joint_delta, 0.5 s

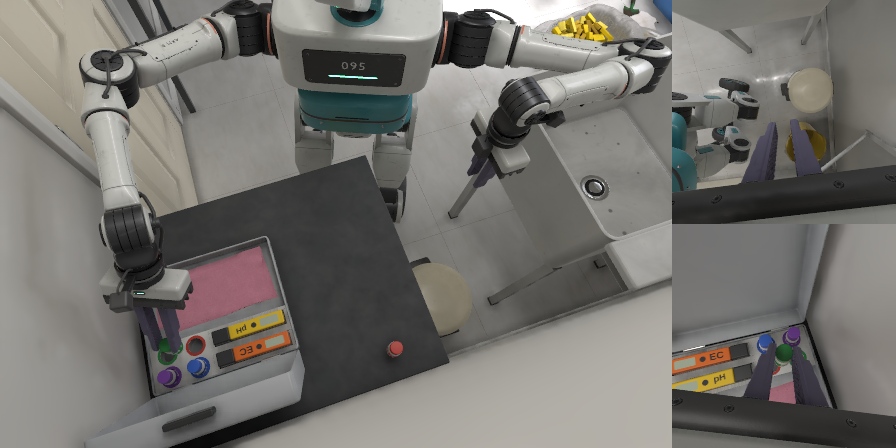R joints 115 38 -112 67 -85 63 29, 702 -300 132, 54 1 -84, 1 -100 0, 23. L joints 118 73 -91 133 -67 103 -5, 298 284 94, 0 0 -100, 92 39 0, 20. Torso joints 265. Base. Camera 751 29 921, -36 -5 -93, -8 100 -2

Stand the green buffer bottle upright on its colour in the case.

R478489462462482472554493 L499500500500499499500500 B500500500
